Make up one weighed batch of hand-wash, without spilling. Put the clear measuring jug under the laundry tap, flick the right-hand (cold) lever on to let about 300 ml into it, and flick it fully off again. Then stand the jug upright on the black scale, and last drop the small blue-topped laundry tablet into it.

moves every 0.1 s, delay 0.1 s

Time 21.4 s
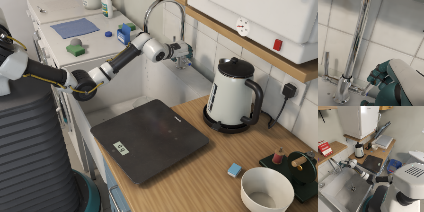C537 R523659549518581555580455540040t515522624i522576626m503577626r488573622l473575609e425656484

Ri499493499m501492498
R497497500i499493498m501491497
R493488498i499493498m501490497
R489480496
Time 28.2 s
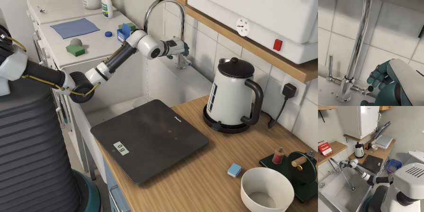C537 R519654547518582555580455541035t515522624i521572625m504572625r488573622l473575609e423657484

hold
hold
hold
hold
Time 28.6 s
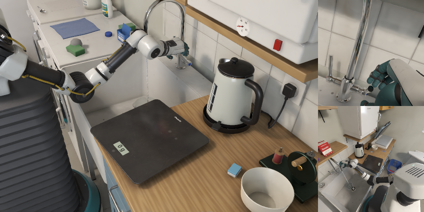C537 R519654547518582555580455541035t515522624i521572625m504572625r488573622l473575609e423657484

hold
hold
hold
hold
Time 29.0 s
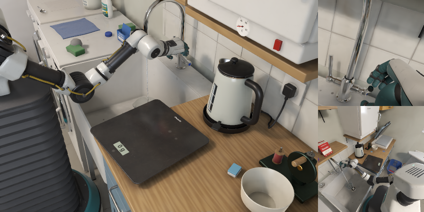C537 R519654547518582555580455541035t515522624i521572625m504572625r488573622l473575609e423657484

hold
hold
hold
hold
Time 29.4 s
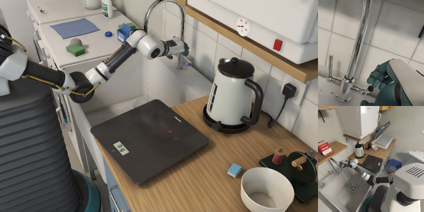C537 R519654547518582555580455541035t515522624i521572625m504572625r488573622l473575609e423657484

hold
hold
hold
hold
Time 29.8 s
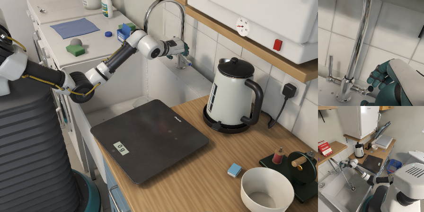C537 R519654547518582555580455541035t515522624i521572625m504572625r488573622l473575609e423657484

hold
hold
hold
hold
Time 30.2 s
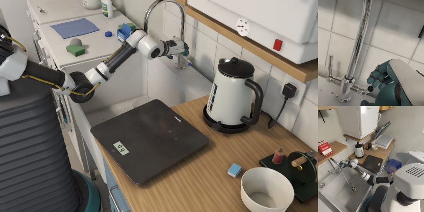C537 R519654547518582555580455541035t515522624i521572625m504572625r488573622l473575609e423657484

R497499499
R490502496
R484506492
R482510492
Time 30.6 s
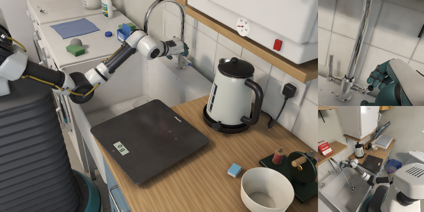C537 R518655546518582555580455541035t515522624i521572625m504572625r488573622l473575609e422658484

R486513494
R493517498
R501517502
R511505507
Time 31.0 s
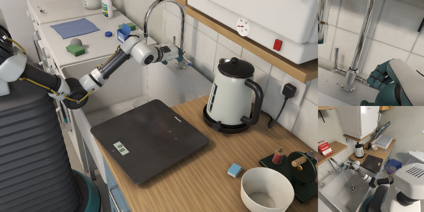C537 R513661544518582555580455541035t515522624i521572625m504572625r488573622l473575609e417664482

R521491512
R528482516
R531482519m500505501
R529487518i500502500m500506501
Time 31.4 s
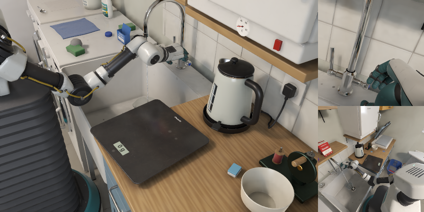C537 R521660547518581555580455541033t515522624i521570625m504568624r488573622l473575609e423658483

R523491515i500503500m500507501
R513494509i500503501
Rm500506501
R500497503i499508502m501507502
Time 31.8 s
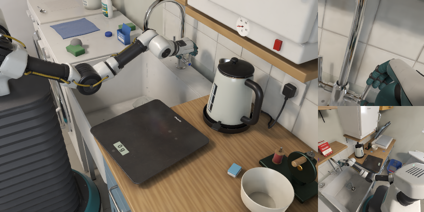C537 R530657552518582555580455541032t515522624i521567624m504570624r488573622l473575609e431649486

R499497502i499508501m501507502
R493494498i499509501m501508502
R486489493i499509500m501508502
R483479489i500506500
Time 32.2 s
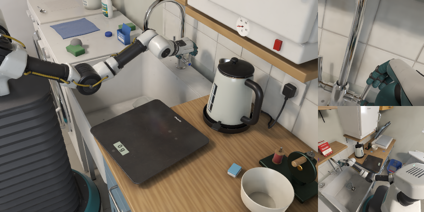C537 R529656551518582555580455540037t515522624i520574626m504574626r488573622l473575609e430651486

R484471487i501499499m500501500
R488470489i501496500m500496499
R492476492m500495499
R496485496
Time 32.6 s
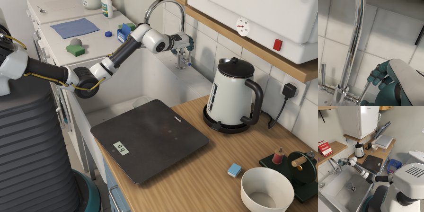C537 R524647547518581555580455540039t515522624i521575625m504577626r488573622l473575609e428652485

hold
hold
hold
hold
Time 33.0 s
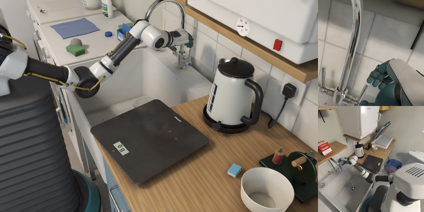C537 R523644546518582555580455541036t515521624i521573626m504573625r488573622l473575609e429652485

R492499496499496498500t501502500i500497500m500499500r500499500l500499500
R485502491497491496500t501507499i500495499m500498499
R479504485496486495500t500502500i500498500m500499500
R476505483496483495500t500499500i500501500
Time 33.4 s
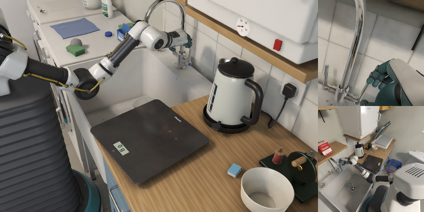C537 R520645544517582554575454548030t515525624i521569625m504572625r488572621l473574609e428655481

R474505482495481494500
R473505482495481494500
R473505482495481494500
R473506482495481494500t500499500
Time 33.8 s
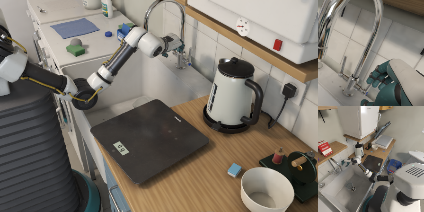C537 R510647536510585552557452567033t515523624i521571625m504572625r488572621l473574609e428660471

R474506483495481493500
R474507484495481494500
R475509487495481494500
R475513490495481494500
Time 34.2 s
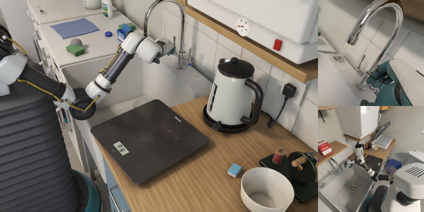C537 R501650530506587548536453580034t515522624i521571625m504572625r488572621l473574609e428663464

R476517496495482494500
R477522502495482494500
R477527509495481495500
R479532514495481495500
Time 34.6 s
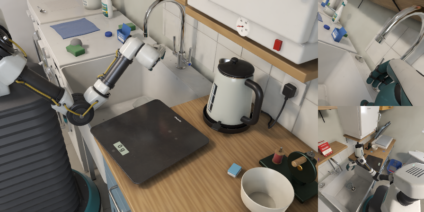C537 R491659528502590543508457590034t515522624i521571625m504572625r488572621l473574609e426665461

R480537520494481494500
R482541524495482494500
R483545527495483494500
R486548525496484494500
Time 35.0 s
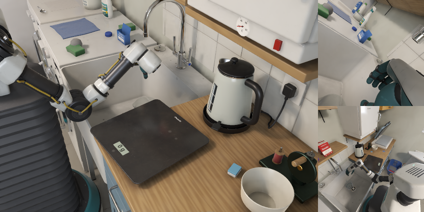C537 R484675536499593536481464592034t515522624i521571625m504572625r488572621l473574609e422665471

R490549519497487494500
R495550512498490494500
R500549504499494494500
R504547498501497495500
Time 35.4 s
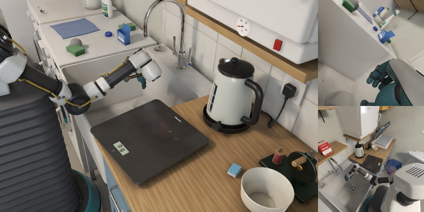C537 R481693542500595532465470588034t515522624i521571625m504572625r488572621l473574609e421664475

R508544491502500495500
R511542486503502495500
R511535485503503496500
R509527487502503497500
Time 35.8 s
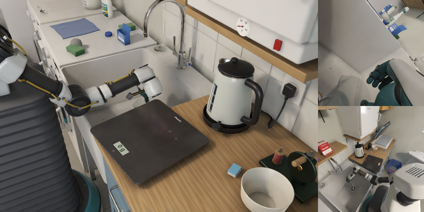C537 R484711540505594534461470587034t515522624i521571625m504572625r488572621l473574609e422665472

R505515492501503498500
hold
R499499500
hold
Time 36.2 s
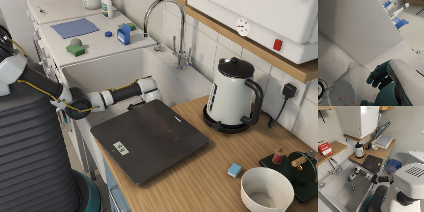C537 R487719536509593536463469588034t515522624i521571625m504572625r488572621l473574609e423665470

hold
R499508500
R499518500
R498524499
